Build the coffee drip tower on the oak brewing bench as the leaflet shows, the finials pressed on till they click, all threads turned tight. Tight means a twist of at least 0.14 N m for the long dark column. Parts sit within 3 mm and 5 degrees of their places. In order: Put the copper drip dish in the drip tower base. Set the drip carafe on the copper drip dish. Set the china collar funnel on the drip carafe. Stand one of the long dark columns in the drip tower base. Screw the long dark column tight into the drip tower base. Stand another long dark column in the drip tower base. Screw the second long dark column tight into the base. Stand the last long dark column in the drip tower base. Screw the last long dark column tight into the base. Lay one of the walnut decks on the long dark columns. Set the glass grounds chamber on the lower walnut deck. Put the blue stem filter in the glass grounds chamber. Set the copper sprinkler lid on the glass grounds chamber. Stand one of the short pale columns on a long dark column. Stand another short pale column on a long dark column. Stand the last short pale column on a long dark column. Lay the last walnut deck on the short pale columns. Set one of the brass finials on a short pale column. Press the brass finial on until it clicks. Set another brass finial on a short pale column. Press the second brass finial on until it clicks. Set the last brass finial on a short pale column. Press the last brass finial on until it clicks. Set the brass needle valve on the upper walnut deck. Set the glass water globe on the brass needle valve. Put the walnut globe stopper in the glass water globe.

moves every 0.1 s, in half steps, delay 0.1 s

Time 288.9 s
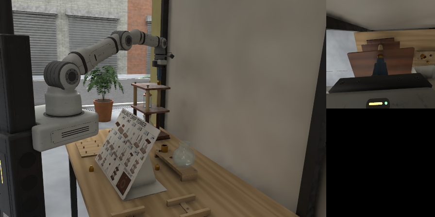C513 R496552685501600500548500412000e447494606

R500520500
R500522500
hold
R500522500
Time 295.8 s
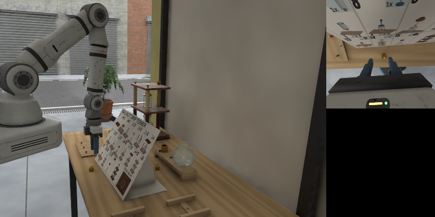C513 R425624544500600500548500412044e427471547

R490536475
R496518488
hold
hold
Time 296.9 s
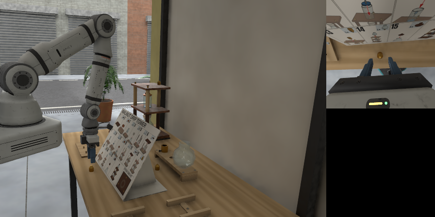C513 R423632540500600500548500412044e434482550

R497552501
R498548499
R500536500
R500518500
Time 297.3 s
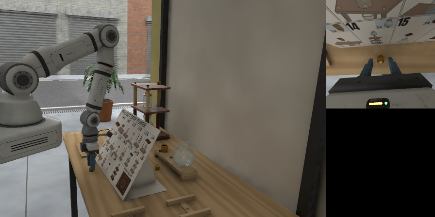C513 R422642540500600500548500412044e438494555

hold
hold
R500498500500500500468
hold
hold
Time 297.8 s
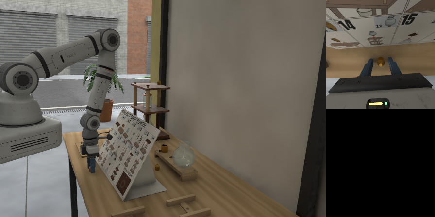C513 R422644540500600500548500412044e438495555

R498500499
hold
hold
hold
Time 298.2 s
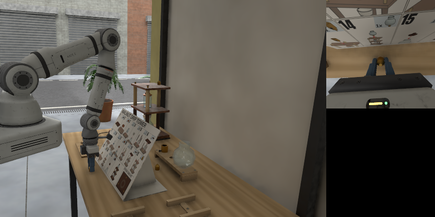C513 R422644540500600500548500412021e438495555

hold
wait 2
R501482503
R501462506
R502436520
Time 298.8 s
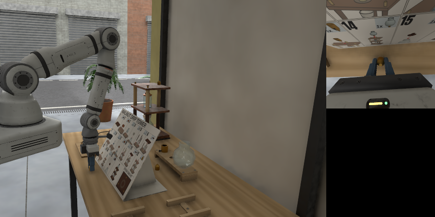C513 R422640540500600500548500412021e436491554

R503418537500498500500
R505412557
R506416570500498500500
R508420578500496500500
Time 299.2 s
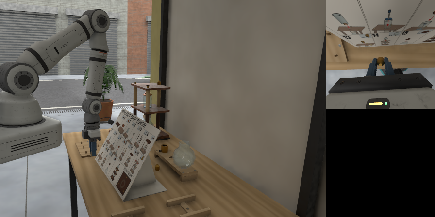C513 R423623551500600500549500413021e423472551

R510420579
R509420581500496500500
R508422582500496500500
R507428587500496500500
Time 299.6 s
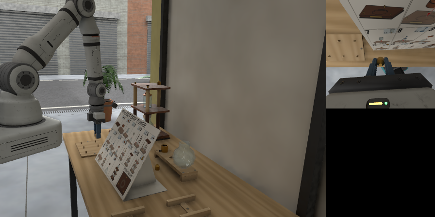C513 R424609565501600500551500414021e413461547

R510434591500496500500
R510438593500494500500
R509440595502494501500
R509440595502494501500
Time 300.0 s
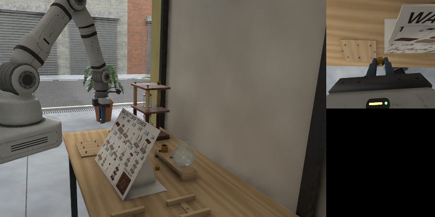C513 R426593586501600500554500416021e403455545

R509440595500496500500
R508440597500496500500
R508440597500494500500
R509440595
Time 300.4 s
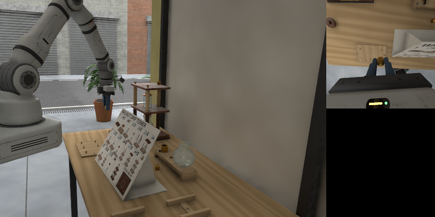C513 R428581606500600500557500418021e400455548

R509440595500494500500
R509440595502494501500
R509440595503494499500
R509440595501496498500
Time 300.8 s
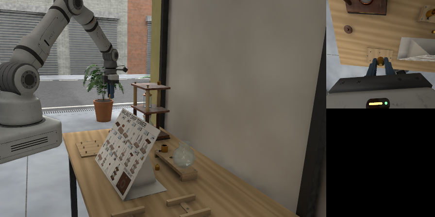C513 R430570623500600500560500420021e399458552

R508440597500496500500
R510440598500496500500
R510442593500496500500
R507446587
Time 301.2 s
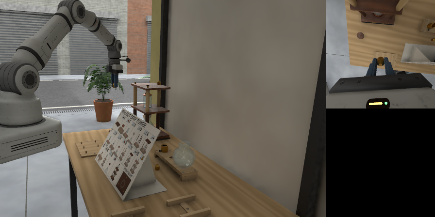C513 R432556645500600500563500422021e400469563

R506452577502496501500
R506464558
R505476538
R503488518501500498500
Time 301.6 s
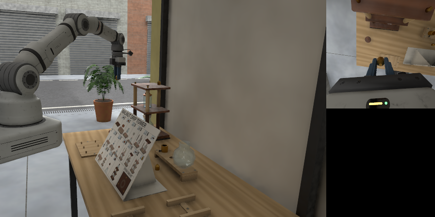C513 R433549657500600500564500423021e401478570

hold
R500498500
hold
hold
B504500500
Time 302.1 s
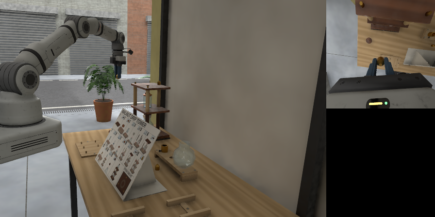C513 R433548659501600500564500423021e401481571

B511500500
B519500500
B527500500
B534500500
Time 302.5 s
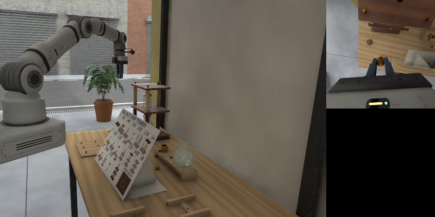C513 R437548664501600500564500423021e405481577

B539500500
B542500500
B543500500
B542500500
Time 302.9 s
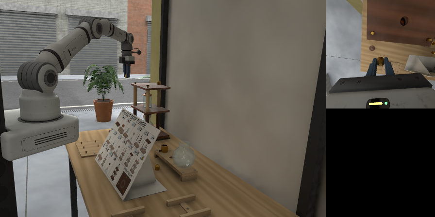C513 R447548678501600500564500423021e415481591

B540500500
B536500500
B530500501
B522500501
